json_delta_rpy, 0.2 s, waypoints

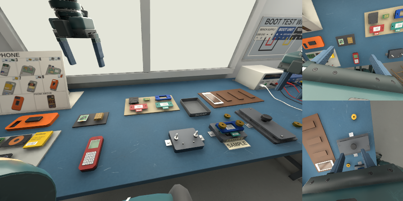R 535 -387 172, 6 -17 -98, -92 -39 1, 50. L 419 327 258, 0 0 -100, 0 -100 0, 110. Base. Head 13 35. Camera 115 21 348, 80 19 -57, 23 -97 0

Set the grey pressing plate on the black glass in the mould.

{"done": true}
